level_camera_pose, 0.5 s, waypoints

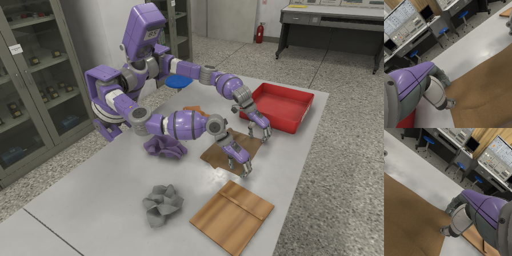R 160 726 710, -1 100 1, 85 1 -52, 36, tips 15 22 125, 21 72 125, 4 72 126, -12 73 121. L 280 727 911, -2 100 1, -85 -2 53, 36, tips 15 -21 124, 21 -72 125, 4 -72 125, -12 -73 122. Base. Camera 1543, -2 59 81, 100 4 0
R540681428499600501585501448036t500500500i500500500m500500500r500500500 L570682478498600501415498553036t500500500i500500500m500500500r500500500 B500500500

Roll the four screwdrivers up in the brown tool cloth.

R540683428499600500585501448035t500502500m500499500r500498500 L570683478498600501415498553037t500499500r500502500
